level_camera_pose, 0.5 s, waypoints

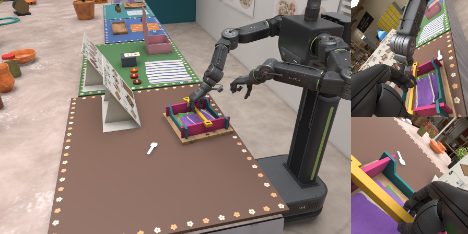R 88 765 1312, -3 100 -1, -92 -3 -40, 11, tips 13 25 104, 20 49 106, 5 49 105, -8 36 47, -18 35 43. L 278 622 1210, -13 98 12, 72 18 -67, 50, tips 13 -8 104, 20 -70 105, 5 -71 105, -8 -33 56, -18 -33 50. Base. Camera 851, -1 52 85, 100 2 0
R522691578497600499408497460011t500500500i500500500m500500500r500500500l500500500 L570656553487598512572518433050t500500500i500500500m500500500r500500500l500500500 B500500500

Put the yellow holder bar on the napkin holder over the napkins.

R522694578498600498408497461000t500514496i499493498m500492496l500499500 Lt500501500l501500499 B499501500
